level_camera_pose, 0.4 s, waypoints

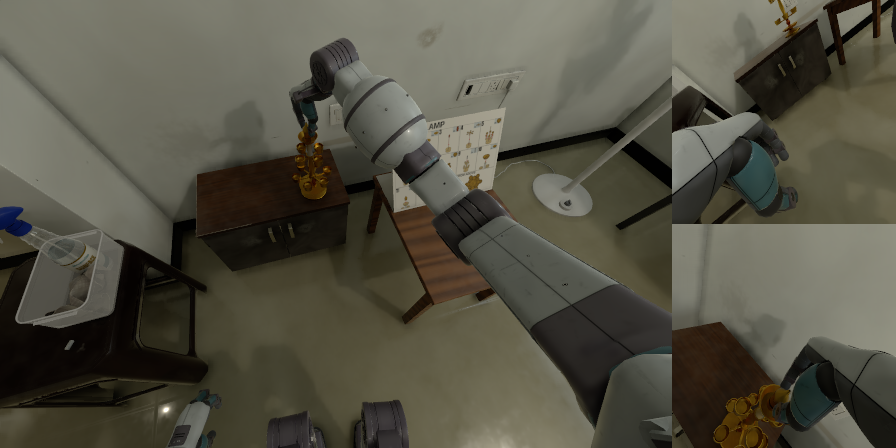R -88 506 667, 0 100 1, -58 -1 82, 11, tips 21 37 154, 23 81 155, 9 56 87. L -340 878 -88, 0 100 -1, 12 -1 -99, 45, tips 21 -25 153, 30 -91 154, 6 -91 154. Base. Head -7 58. Camera 1214, 0 85 53, 100 0 0
R478627417500600501442499582011t500500500i500500500m500500500 L415719228500600499512499401045t500500500i500500500m500500500 B500500500 E500500

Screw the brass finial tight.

R478627417500600501442499582013t487501500i514499499 L415719228500600499512499401046 E501500
